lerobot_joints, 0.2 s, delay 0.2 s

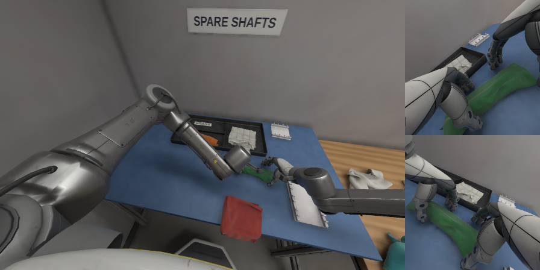R joints 64 73 -115 123 -14 -38 131, 516 -224 27, 3 29 -96, 99 8 6, 89, tips 10 -2 134, 25 104 135, 6 103 135, -12 104 131. L joints 83 21 -112 109 26 -65 121, 539 -109 18, -1 -7 -100, -97 23 -1, 72, tips 11 -7 134, 25 -95 136, 6 -95 135, -12 -96 132. Torso joints 834. Base. Head 12 46. Camera 135 14 634, 68 15 -72, 21 -98 0
{"right_j1.pos": 64.1, "right_j2.pos": 73.1, "right_j3.pos": -114.5, "right_j4.pos": 123.5, "right_j5.pos": -13.6, "right_j6.pos": -38.1, "right_j7.pos": 130.8, "right_grip.pos": 86, "right_thumb_x.pos": 10.0, "right_thumb_y.pos": -1.6, "right_thumb_z.pos": 133.8, "right_index_x.pos": 24.8, "right_index_y.pos": 103.7, "right_index_z.pos": 135.3, "right_middle_x.pos": 6.1, "right_middle_y.pos": 103.4, "right_middle_z.pos": 135.0, "right_ring_x.pos": -11.8, "right_ring_y.pos": 104.3, "right_ring_z.pos": 131.1, "left_j1.pos": 82.6, "left_j2.pos": 20.9, "left_j3.pos": -111.7, "left_j4.pos": 108.6, "left_j5.pos": 25.9, "left_j6.pos": -65.1, "left_j7.pos": 121.5, "left_grip.pos": 69, "left_thumb_x.pos": 11.4, "left_thumb_y.pos": -7.2, "left_thumb_z.pos": 134.2, "left_index_x.pos": 25.1, "left_index_y.pos": -94.7, "left_index_z.pos": 135.7, "left_middle_x.pos": 6.3, "left_middle_y.pos": -95.2, "left_middle_z.pos": 135.2, "left_ring_x.pos": -11.7, "left_ring_y.pos": -95.7, "left_ring_z.pos": 131.8, "t1.pos": 834.4, "forward.pos": 0.0, "left.pos": 0.0, "turn_left.pos": 0.0, "pan.pos": 12.0, "tilt.pos": 45.9}

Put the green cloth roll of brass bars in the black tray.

{"right_j1.pos": 63.2, "right_j2.pos": 72.7, "right_j3.pos": -114.1, "right_j4.pos": 122.8, "right_j5.pos": -14.3, "right_j6.pos": -38.0, "right_j7.pos": 131.1, "right_grip.pos": 86, "right_thumb_x.pos": 9.7, "right_thumb_y.pos": -1.6, "right_thumb_z.pos": 133.8, "right_index_x.pos": 24.7, "right_index_y.pos": 103.5, "right_index_z.pos": 135.3, "right_middle_x.pos": 6.1, "right_middle_y.pos": 103.6, "right_middle_z.pos": 135.0, "right_ring_x.pos": -11.7, "right_ring_y.pos": 104.2, "right_ring_z.pos": 131.1, "left_j1.pos": 82.5, "left_j2.pos": 20.9, "left_j3.pos": -111.7, "left_j4.pos": 108.6, "left_j5.pos": 25.9, "left_j6.pos": -65.1, "left_j7.pos": 121.5, "left_grip.pos": 69, "left_thumb_x.pos": 11.9, "left_thumb_y.pos": -7.1, "left_thumb_z.pos": 134.3, "left_index_x.pos": 25.1, "left_index_y.pos": -94.9, "left_index_z.pos": 135.7, "left_middle_x.pos": 6.4, "left_middle_y.pos": -95.2, "left_middle_z.pos": 136.0, "left_ring_x.pos": -11.7, "left_ring_y.pos": -95.9, "left_ring_z.pos": 131.8, "t1.pos": 834.4, "forward.pos": 0.0, "left.pos": 0.1, "turn_left.pos": 0.0, "pan.pos": 12.0, "tilt.pos": 45.9}
